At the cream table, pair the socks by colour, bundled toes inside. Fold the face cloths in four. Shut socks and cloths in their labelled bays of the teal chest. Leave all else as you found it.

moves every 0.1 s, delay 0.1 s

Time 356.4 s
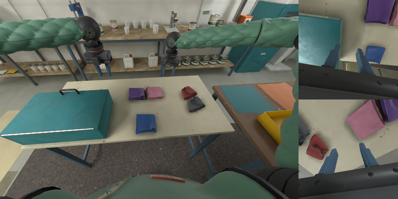C548 R533604404500600500405500531052e640523343 L438583372500600500600500497039e330527308 E495548

R518495500500513500500e508499493
R517495500500513500500
R515495499500512500500
R514495499500511500503
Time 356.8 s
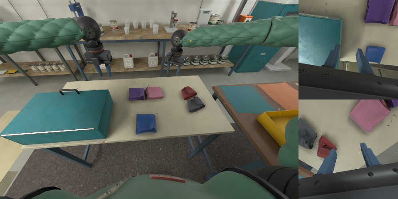C548 R540602404500600500413500549057e645521339 L438583372500600500600500497039e330528308 E495548

R511497499500508500500
R507498499500505500500
hold
R501500499500501500500
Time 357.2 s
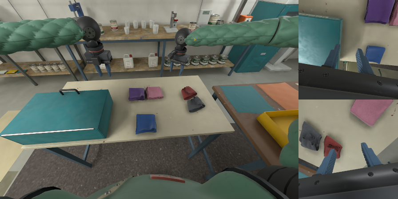C548 R545600404500600500420500560060e648521336 L438583372500600500600500497039e330528308 E495548

R500500499
hold
B500500501
B500500508
B499500521
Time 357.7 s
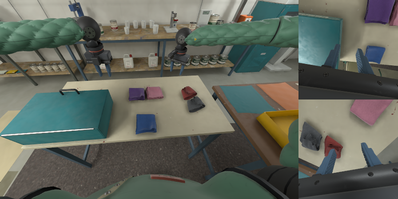C548 R545600404500600500420500560060e648521336 L438583372500600500600500497039e330527308 E495548

B499501535
B499501548
B499501559
B498502568
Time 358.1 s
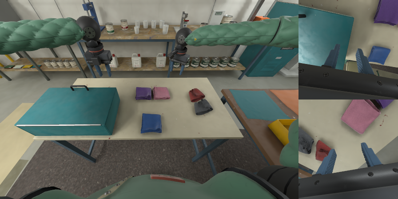C548 R545600404500600500420500560060e648521336 L438583372500600500600500497039e329527308 E495548

B498502572
B498502575
B498502573
B498502568
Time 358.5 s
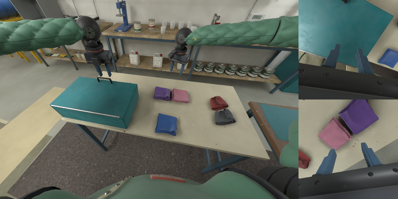C548 R545600404500600500420500560060e648521336 L438583372500600500600500497039e330528308 E495548

B498501560
B499501547
B499501535
B499501518
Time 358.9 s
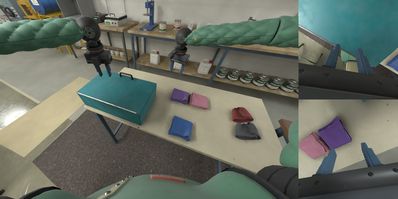C548 R545600404500600500420500560060e648521336 L438583372500600500600500497039e330528308 E495548

hold
hold
hold
hold
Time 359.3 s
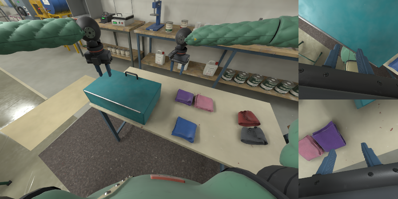C548 R545600404500600500420500560060e648521336 L438583372500600500600500497039e330528308 E495548

hold
B500500500 E494498
E481495
E469491
E471492
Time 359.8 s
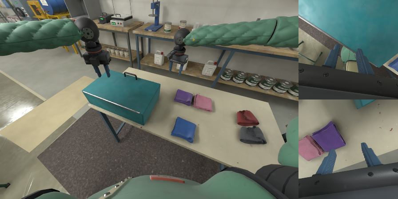C547 R541600405500600500419500558060e646522339 L435583370500600500600500499039e328528304 E494548

hold
hold
hold
hold
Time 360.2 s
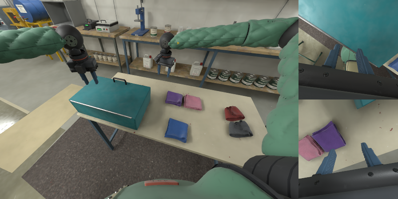C546 R523601408500600500414500550060e634522353 L422584363500600500600500509039e322528286 E488546

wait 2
L501501501500502500500
L502502503500505500500
L504503506499508499500
L505503508499510499500
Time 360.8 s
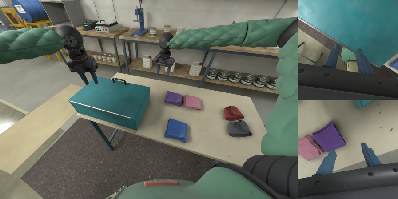C546 R523601408500600500413500550060e634522353 L422584364500600500600500506039e322528287 E488546

L505503510499513499500
L506504511499515499500
L507505512499516499500
L506505512499515499500
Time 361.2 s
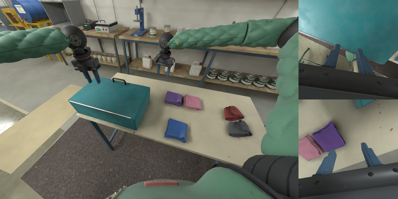C546 R523601408500600500413500550060e634522353 L424585368502600498599498487039e324530291 E488546

L506504512499515499500e509501514
L506504512499515499500
L506504512500516499500
L506505511500515499503
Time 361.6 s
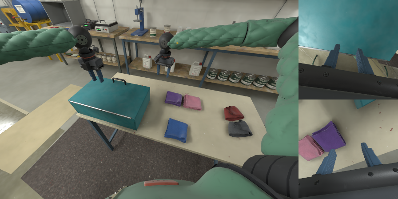C546 R523601408500600500413500550060e634522353 L426587374502600495594496466039e328531296 E488546

L506505511499515499500
L506505512499516499500
L506504512499516499500
L506505512499515499500e511503515
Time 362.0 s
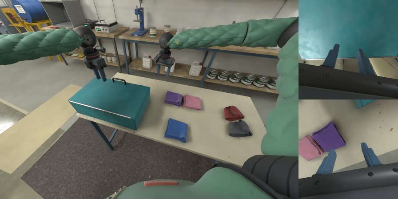C546 R523601408500600500413500550060e634522353 L429589379503600493583494445042e331533301 E488546

L506504512499515499500e511501514
L506504512499516499500
L506505512499515499500
L506504512499515499500
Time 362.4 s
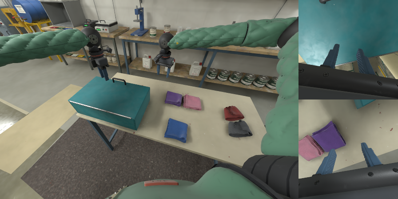C546 R523601408500600500413500550060e634522353 L431591384502600491569492428042e335534307 E488546

L506504512499516499500
L505504512499515499500
L506505512500515499500
L505505512500515499500e512502513
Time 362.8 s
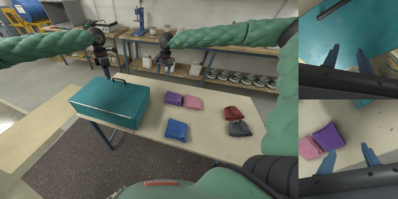C546 R523601408500600500413500550060e634522353 L434592390502599488550489414042e339536312 E488546

L505505511499516499500
L505504512499515499500
L505504512499515499500
L505504512499515499500
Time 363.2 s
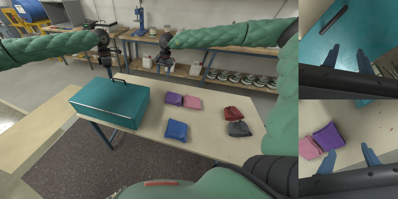C546 R523601408500600500413500550060e634522353 L436595396500599487529487405042e344537317 E488546

L506505511499515499500
L505505512499515499500
L505504512499516499500e515501513
L505504512499516499500
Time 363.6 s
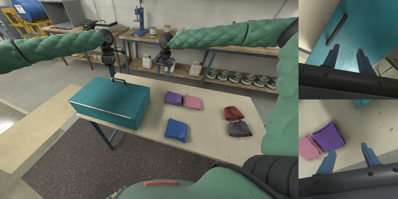C546 R523601408500600500413500550060e634522353 L439596401499599485507485401042e349539322 E488546

L506504512500515499500
L505504512500515499500
L504504511499514499500
L504504509499512499500
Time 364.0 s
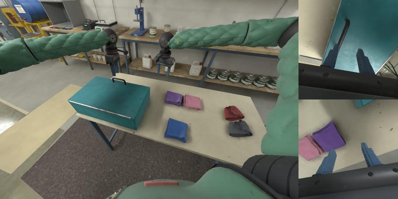C546 R523601408500600500413500550060e634522353 L441597407497599484485484403042e354539326 E488546

L502503506500509500500
L501502504500506500500
L501501501500503500500
hold
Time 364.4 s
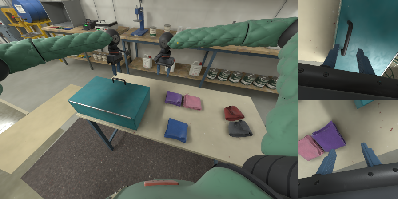C546 R523601408500600500413500550060e634522353 L443599410495598483471482406042e357540329 E488546

L499500499
hold
hold
hold
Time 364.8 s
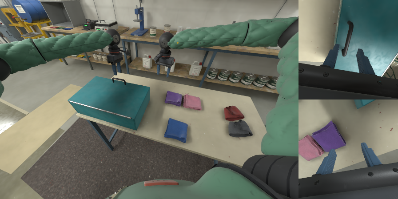C546 R523601408500600500413500550060e634522353 L443599410495598483470482406042e358540329 E488546

L499503498
L499506497
L499509497
L498512497e501503501
L498515497e501505501
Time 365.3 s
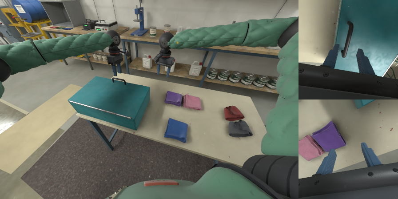C546 R523601408500600500413500550060e634522353 L443601410495598483470482406042e357541329 E488546

L498516496
L499518496
L498517496
L499515496
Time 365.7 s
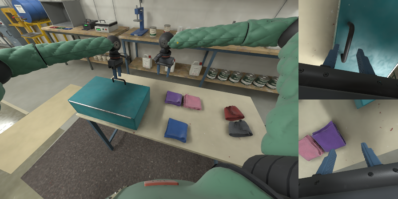C546 R523600408500600500413500550060e634522353 L442607409495598483470482406042e357544328 E488546

L499513496
L499511497
L498507498
L499503498
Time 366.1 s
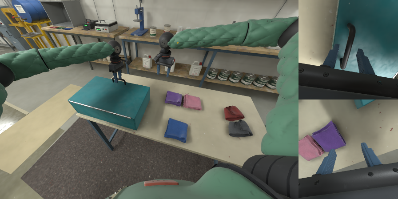C546 R523600408500600500413500550060e634522353 L442613408495598483470482406042e356547328 E488546

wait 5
L499500499
hold
L499500499
hold
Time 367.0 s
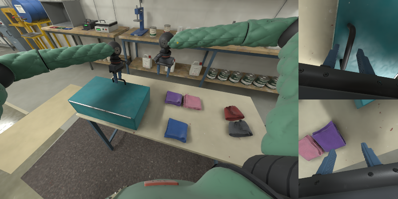C546 R523600408500600500413500550060e634522353 L442614408495598483470482406042e356547328 E488546

hold
L499500499501500500494
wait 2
L499501499500500500494
hold
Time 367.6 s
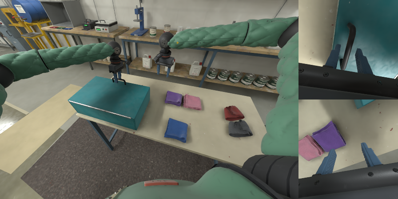C546 R523600408500600500413500550060e634522353 L442613408495599484470483406030e356547328 E488546

L499500498500500500494
L500500498
L500500499500500499496
hold
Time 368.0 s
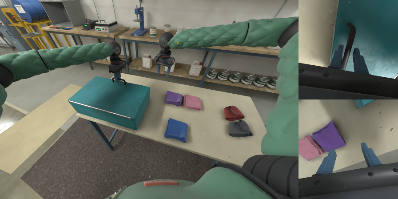C546 R523600408500600500413500550060e634522353 L442614408495599484470483406020e356547328 E488546

L499500499500500500500
L499500499500500500494
hold
L499500498500500500495
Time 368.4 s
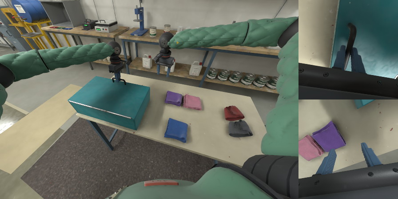C546 R523601408500600500413500550060e634522353 L442613408495599484470483406015e356548328 E488546

hold
L499500498500500500496
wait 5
L499498497501500500500
L499496497502500500500
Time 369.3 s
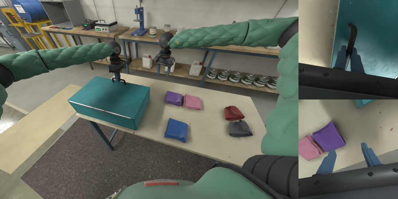C546 R523600408500600500413500550060e634522353 L442614408495599484470483406012e356548328 E488546

L499493496503500500500
L499491496504500499500e496494497
L499488496505500499500
L499487495505500499500
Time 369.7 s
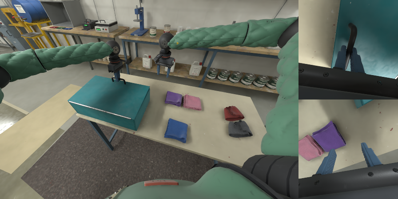C546 R523602408500600500413500550060e634523352 L442612407496599489470488405012e354548326 E488546

L499488495505500498500
L499487495505500498500
L498486495505500498500
L498486495505500498500
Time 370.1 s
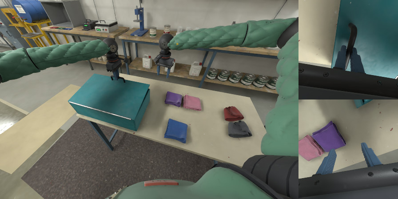C546 R523602408500600500413500550060e634522353 L441607406499600497469496405012e350545323 E488546

L498487495505500498500
L498487495505500498500
L498486494505500498500
L498486494505500498500
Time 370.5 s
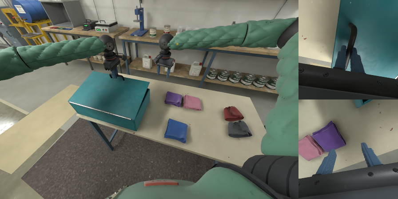C546 R523602408500600500413500550060e634522353 L441602405501600504469504405012e346544320 E488546

L498487494505500498500e492495492
L498487494505500498500e494494493
L498488494505500498500
L498490494504500499500
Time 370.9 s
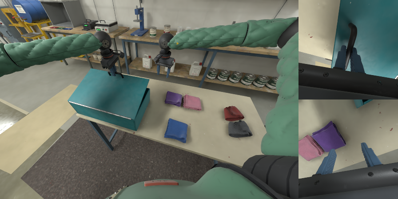C546 R523601408500600500413500550060e634521353 L440595404504599512469513406012e343540316 E488546

L498491495503500499500
L499494496502500499500
hold
hold
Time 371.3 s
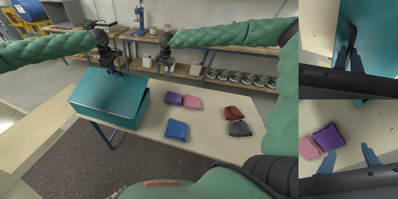C546 R523600408500600500413500550060e634522353 L440592402505598517470517406012e340539313 E488546

hold
L499497497501500499500
L499494496502500499500
L498491494503500499500
L497488492504500498500
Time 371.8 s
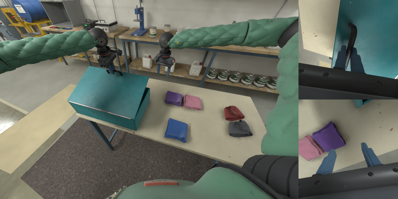C546 R523600408500600500413500550060e634522353 L440591402506598519470519407012e339539312 E488546

L497485490505500498500
L497484489506499498500
L496484488506499498500
L496484488506500498500
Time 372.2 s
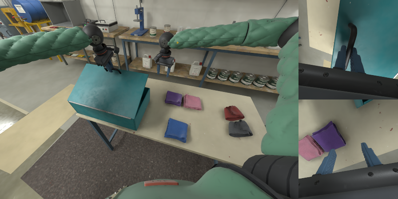C546 R523600408500600500413500550060e634522353 L439585399508596527471528409012e335538308 E488546

L496485488505500498500e490494487
L496485487505500498500e490495487
L496485486504500498500
L496486486503500498500
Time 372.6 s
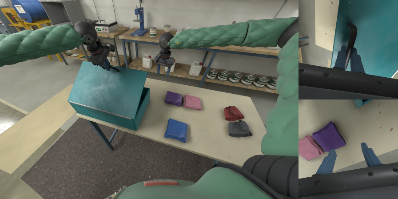C546 R523601408500600500413500550060e634522353 L437579394511593535471536411012e331537302 E488546

L496487485502500499500
L495487485502499499500
L495488484
L495488484501500499500
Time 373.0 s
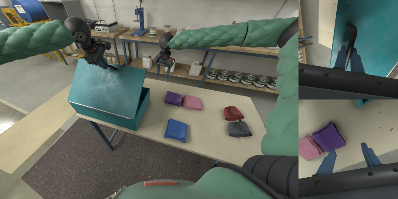C546 R523601408500600500413500550060e634522353 L436574389512591538472540413012e327536296 E488546

L495489483
L495490483501499499500
L495490483
L495491482501500499500
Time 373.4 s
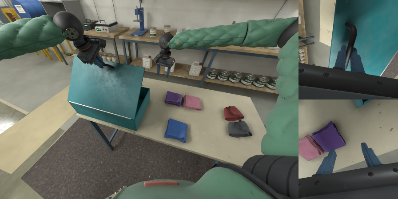C546 R523601408500600500413500550060e634522353 L434569383513590541472543414012e324534291 E488546

L495492483e494495488
L496494485
L497496488500499500500
L498498491
